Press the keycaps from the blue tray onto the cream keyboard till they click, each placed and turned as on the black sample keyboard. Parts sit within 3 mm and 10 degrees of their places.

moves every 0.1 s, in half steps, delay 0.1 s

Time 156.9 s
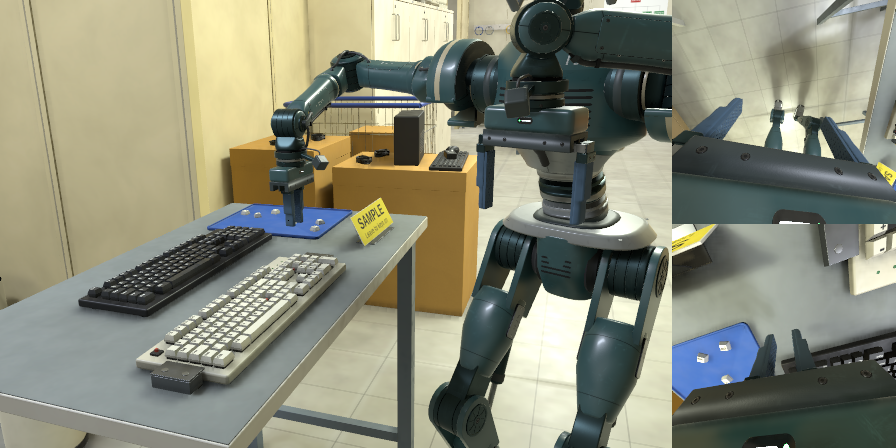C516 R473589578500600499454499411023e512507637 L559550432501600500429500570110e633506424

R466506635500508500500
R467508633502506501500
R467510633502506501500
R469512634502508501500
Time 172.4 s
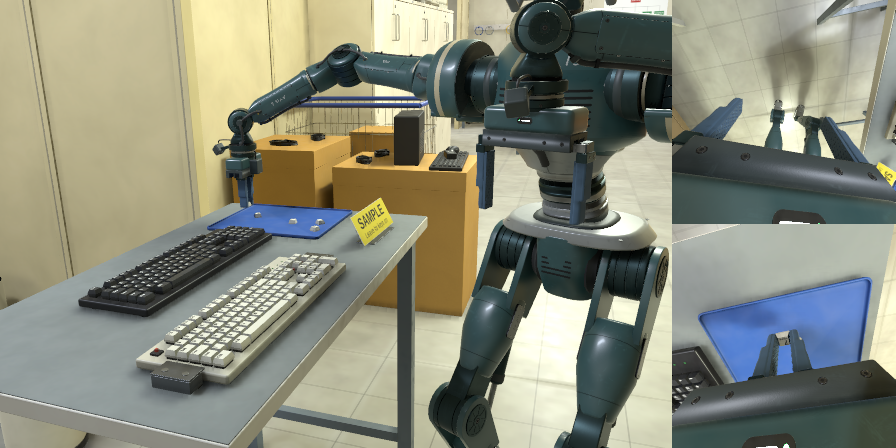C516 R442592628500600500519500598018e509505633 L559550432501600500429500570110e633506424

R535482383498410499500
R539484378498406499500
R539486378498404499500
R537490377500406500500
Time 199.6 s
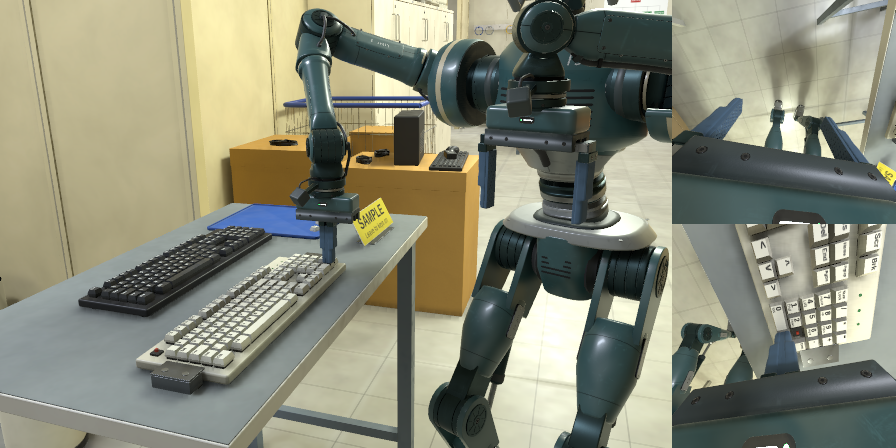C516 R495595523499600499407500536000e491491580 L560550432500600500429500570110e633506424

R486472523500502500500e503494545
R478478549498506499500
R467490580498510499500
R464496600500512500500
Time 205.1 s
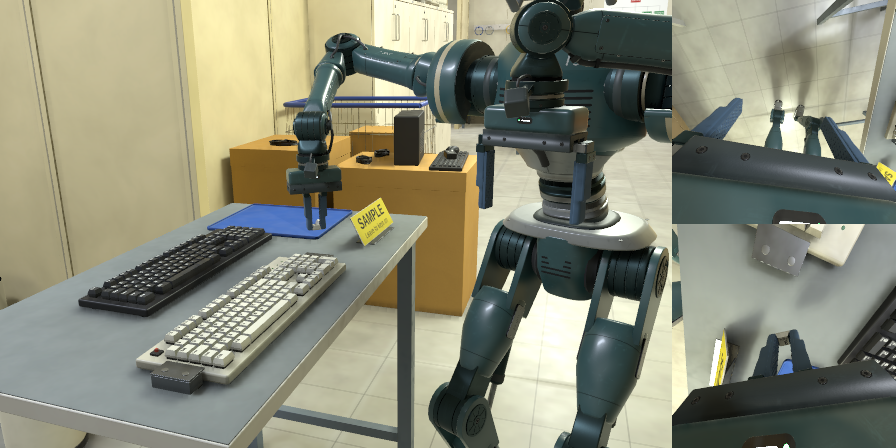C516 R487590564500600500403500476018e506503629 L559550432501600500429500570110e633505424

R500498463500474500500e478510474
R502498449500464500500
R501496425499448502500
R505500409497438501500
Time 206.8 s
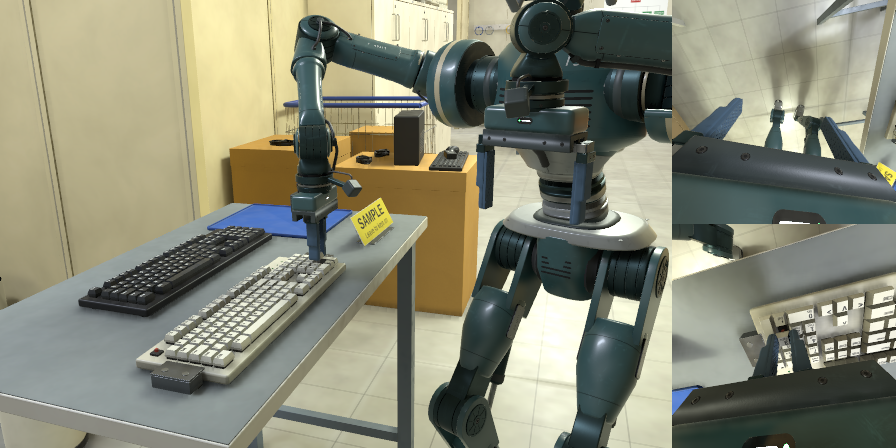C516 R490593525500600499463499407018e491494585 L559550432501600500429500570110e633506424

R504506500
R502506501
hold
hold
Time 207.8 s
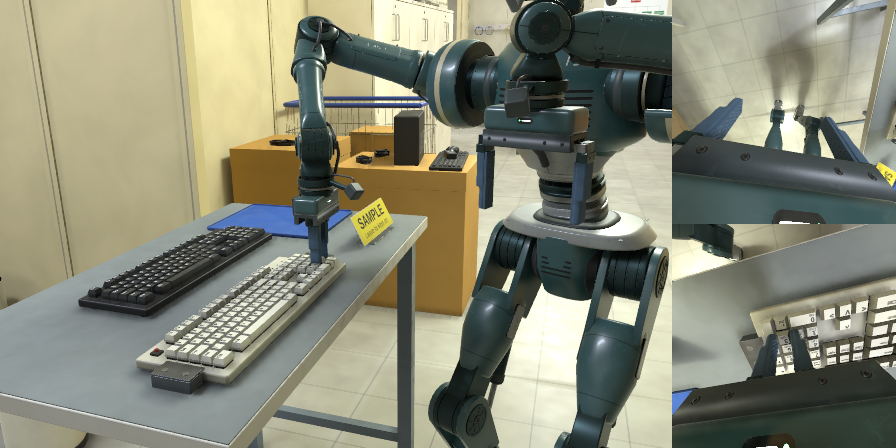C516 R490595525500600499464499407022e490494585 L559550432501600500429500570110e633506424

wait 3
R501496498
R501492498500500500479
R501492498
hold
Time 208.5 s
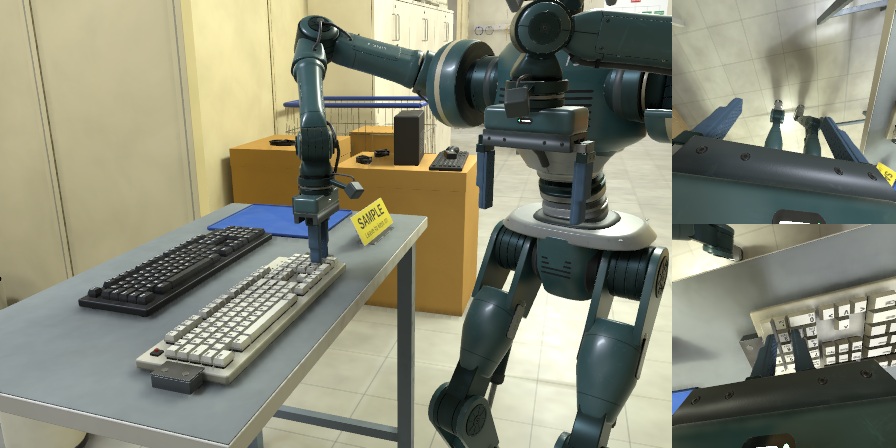C516 R490594524500600499464499407017e491493585 L559550432501600500429500570110e633506424

hold
hold
hold
R500502500
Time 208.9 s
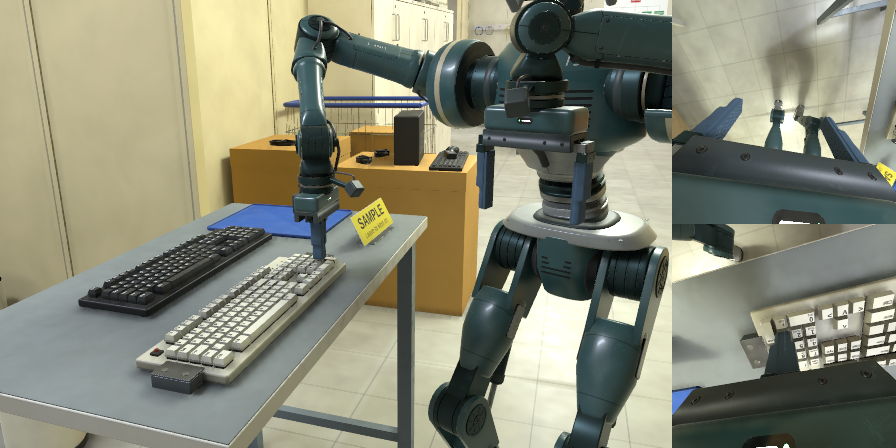C516 R491593524500600499464499407000e491493585 L559550432501600500429500570110e633506424

R500508500
R500518500
R500524500
R500528500
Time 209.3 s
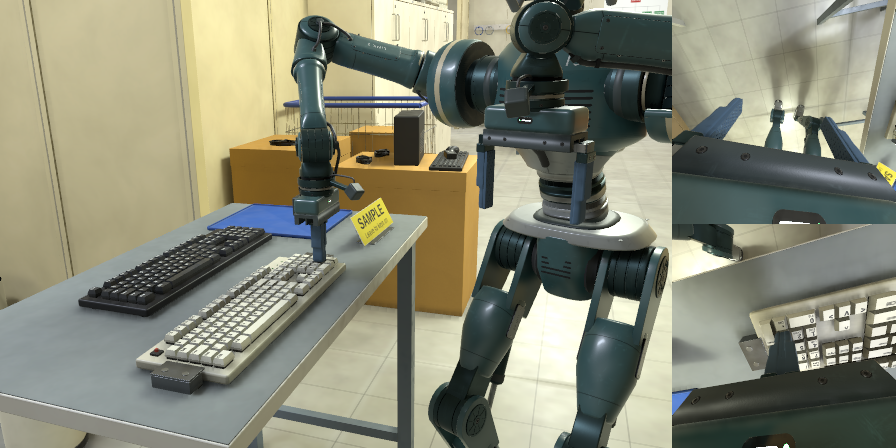C516 R491595524500600499464499407000e490494584 L559550432500600500429500570110e633506424

R500528500
hold
hold
hold
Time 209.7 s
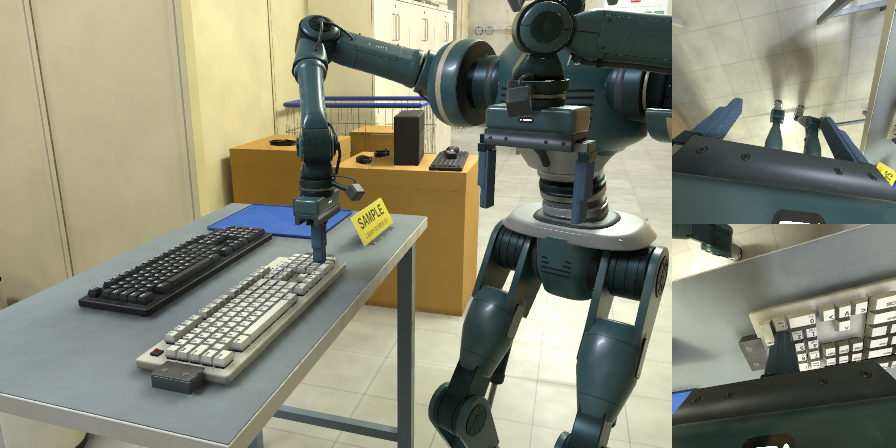C516 R491595524499600499464499407000e490494584 L560550432500600500429500570110e633506424

R500502500
R498480504501500498523
R491472522500504500500e504498543
R484476550498512499500e507502568
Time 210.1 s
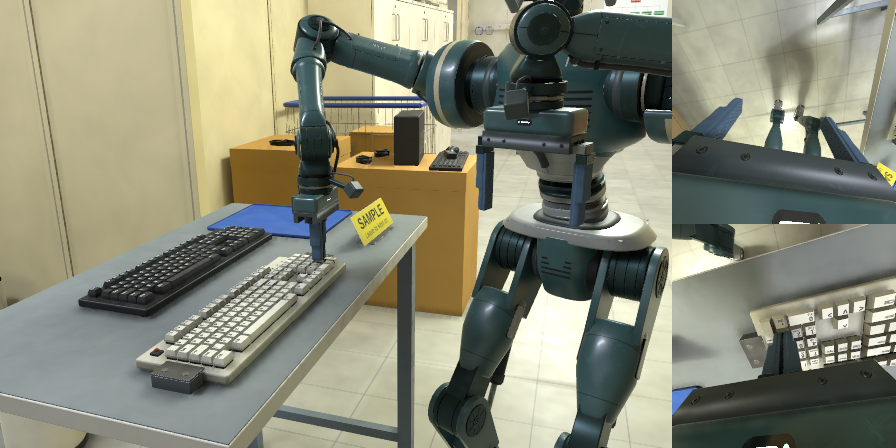C516 R490592526500600500463500407011e491493587 L559550431501600500428500570110e633506424

R477490582498518499500e513510594
R475496602500522500500e524522616
R481498615500524500500
R485500617500524500500
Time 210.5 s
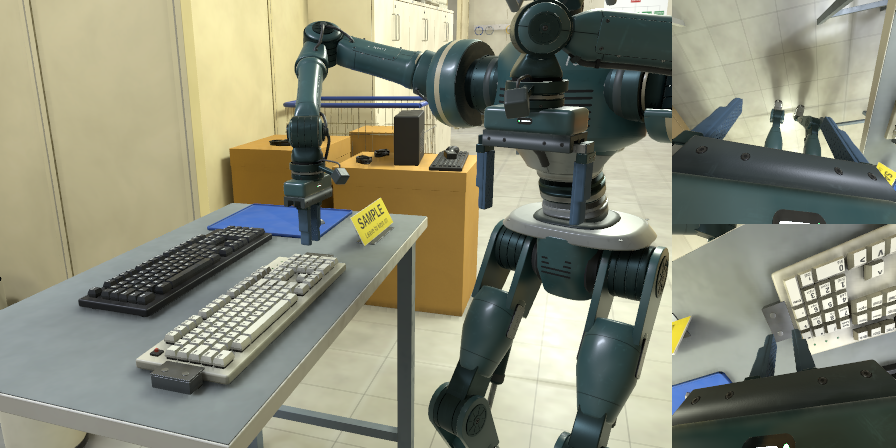C516 R485590546500600499450499414023e496498611 L559550431501600500429500570110e633506424

R492502594503520499500
R499504565503514499500
R499504549502510501500e559658572
R499504549500510500500e565652548
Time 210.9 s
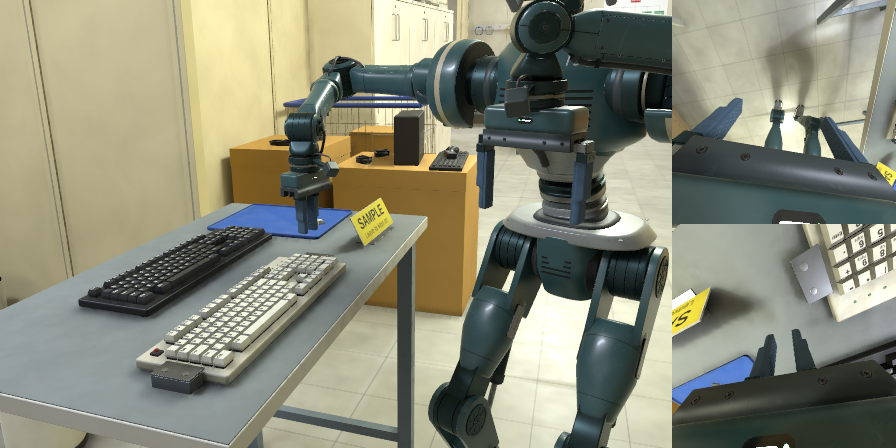C516 R483590560500600498441499419023e504515629 L559550431501600500429500570110e633506424

R498504564503514499500e565606535
R497504581502518501500e579588534
R500508610504522502500e601580539
R505510630504526500500
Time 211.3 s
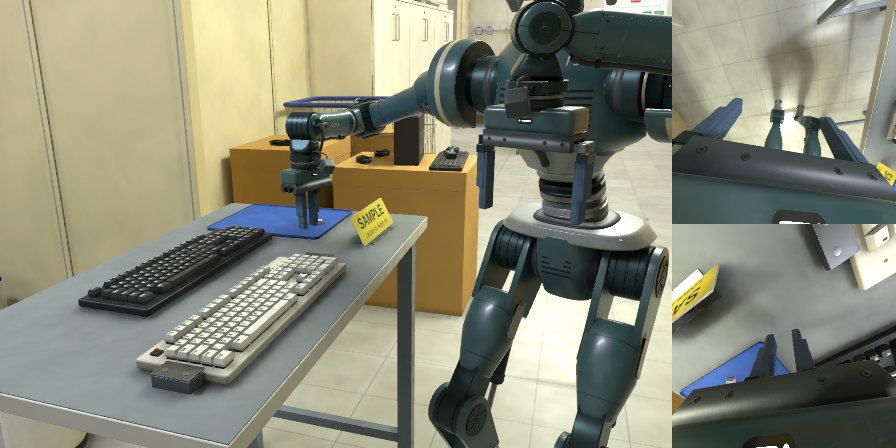C516 R483591575500600498432499426023e519542639 L559550431501600500428500570110e633506424

R508512633503528499500
R512514624502526501500
R515514612504524502500
R515514590504520502500
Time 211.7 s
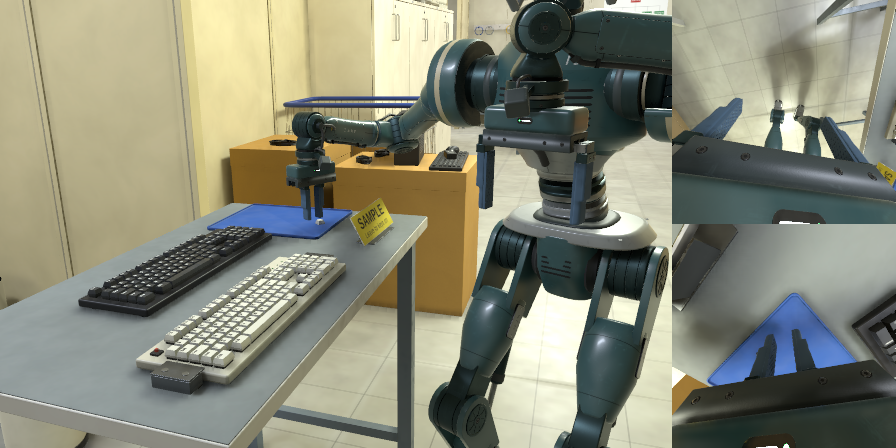C516 R485594601500600498420499441023e542553646 L559550432501600500429500570110e633505424

R514512566502514501500
R511510541500508500500
R507508525501506498500
hold
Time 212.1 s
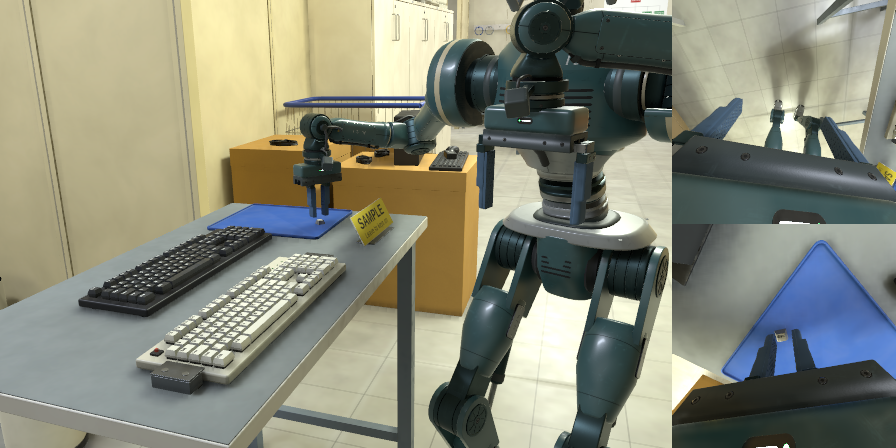C516 R487596613500600499414499448023e554554648 L559550432501600500429500570110e633505424

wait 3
R500500500
hold
hold
R502508501500498500500
R501518503
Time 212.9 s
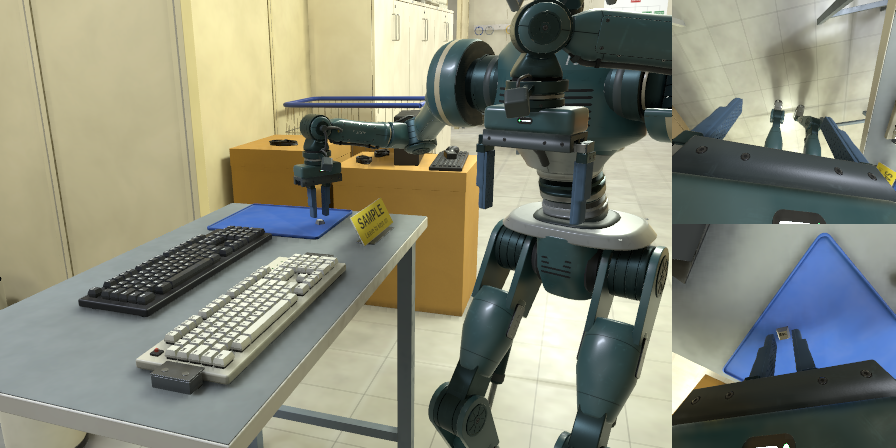C516 R488597614500600499414500449023e554554648 L559550432501600500429500570110e633505424

R501522503
R500520500
R500514500
R500508500
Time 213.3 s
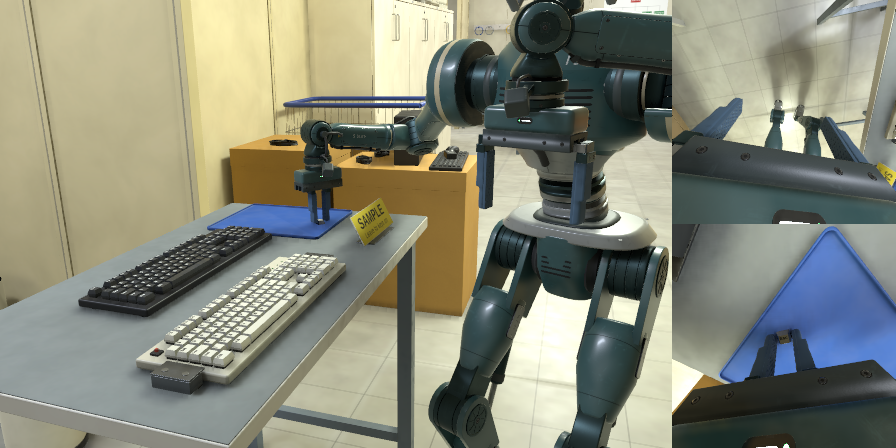C516 R488601614500600499414500448023e555555648 L559550432501600500429500570110e633505424

hold
hold
R500500500499500502491
hold
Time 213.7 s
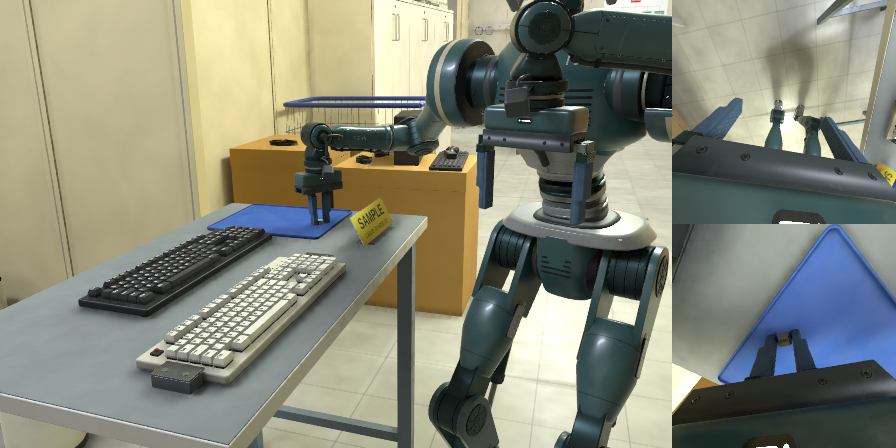C516 R488602614500600499414500448023e555555648 L559550432501600500429500570110e633505424

hold
hold
hold
hold
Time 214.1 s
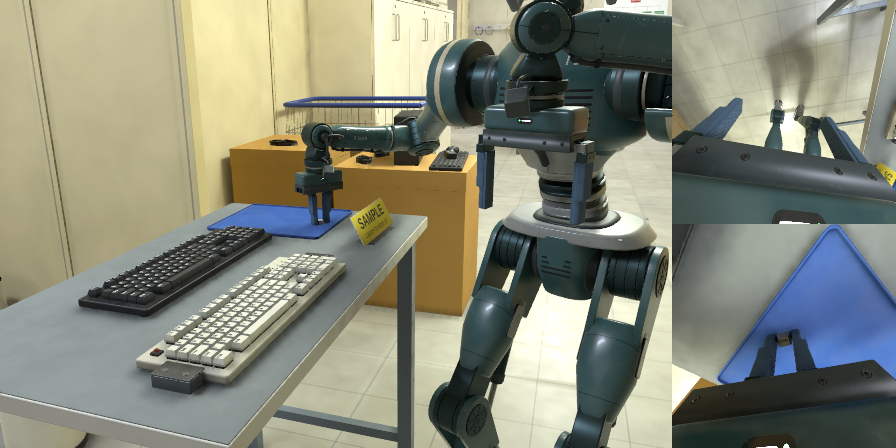C516 R488602614499600499414499448019e556555648 L559550432501600500429500570110e633505424

hold
hold
R500500500500500500496
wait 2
R500484500
R499466497500502500500
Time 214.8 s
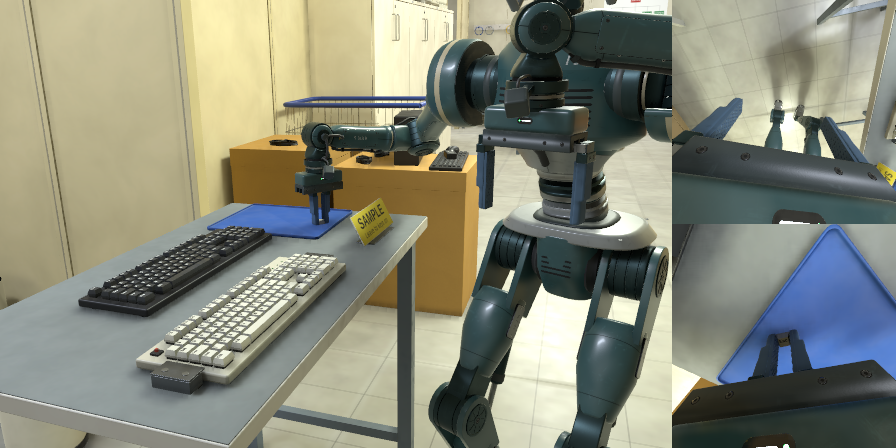C516 R488601614499600499414499448018e556555648 L559550432501600500429500570110e633505424

R494464482501518498500e478504495
R488472465501536498500e466514488
R480476442500556500500e449506488
R476476427500570500500e433488490
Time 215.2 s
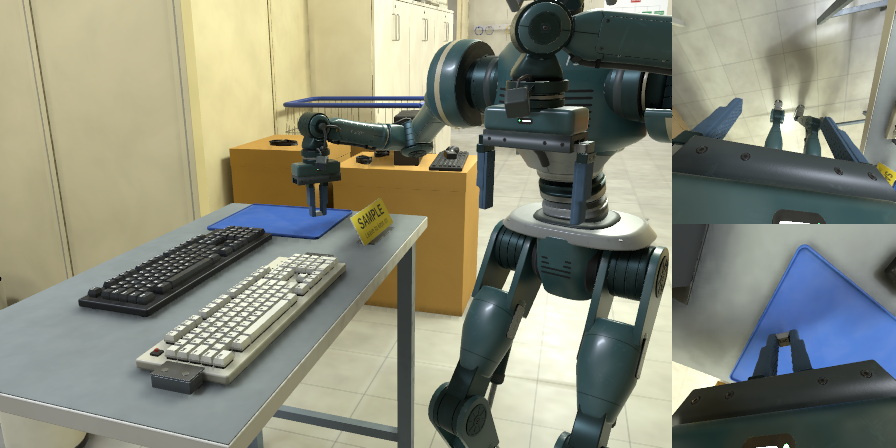C516 R486595609500600499407500464018e552556647 L559550432501600500428500570110e633506424

R472478415500580500500e418468490
R471482408500586500500e413464486
R470484405500588500500e408452482
R468486405498590499500e407444475
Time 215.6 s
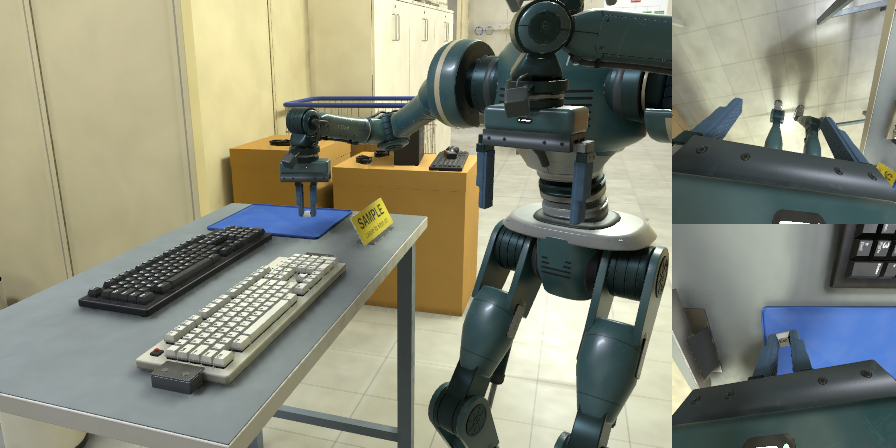C516 R480590591500600500402500522018e535551644 L559550432501600500429500570110e633506424

R468490405498588499500e408438467
R470492405497586501500e412428462
R474494420499574502500
R478496437498560499500
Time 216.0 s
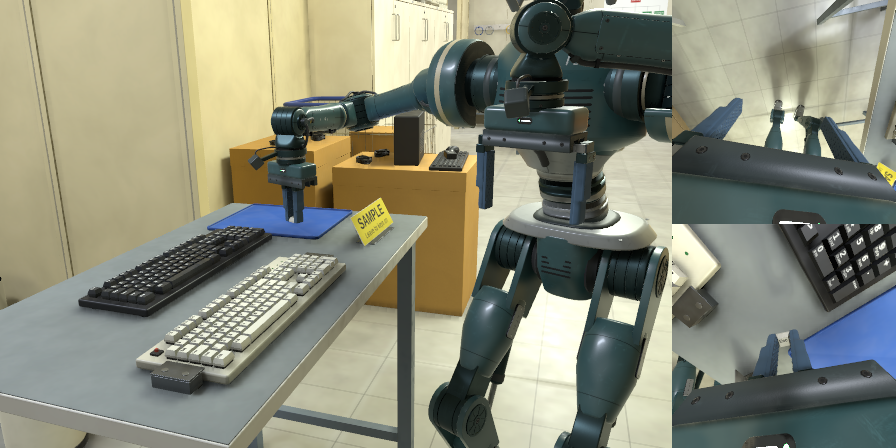C516 R474588570500600500437500578018e511532635 L559550431501600500429500570110e633506424

R480496449498554499500e441366454
R478496443499558502500e443352427
R474498427499568502500
R472502415497576501500
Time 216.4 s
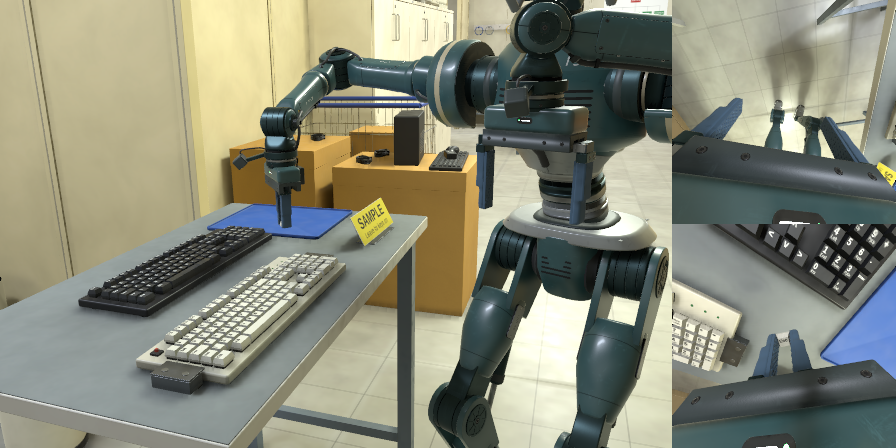C516 R469587557500600501476499597018e499503620 L559550432501600500429500570110e633506424

R472504415497576501500
R475508423498568499500
R480510438498556499500
R485510457497540501500
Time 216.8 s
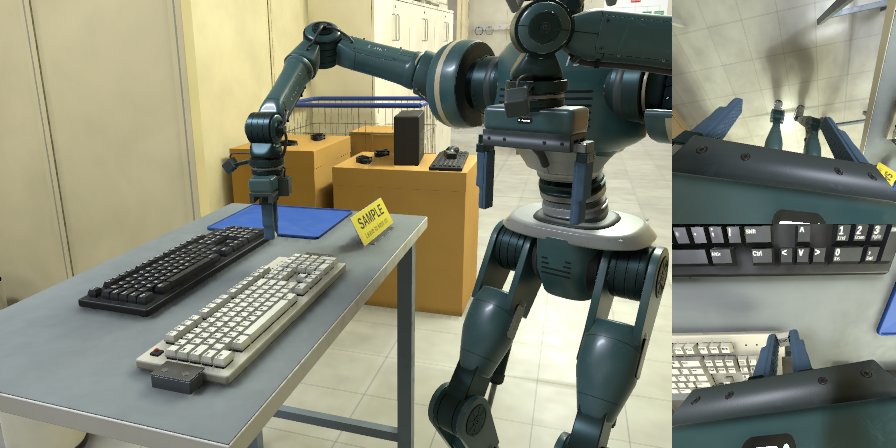C516 R465589543500600500521500598018e493496603 L559550431501600500429500570110e633506424

R491508475497524501500
R496506488500512500500
R500504496500506500500
hold
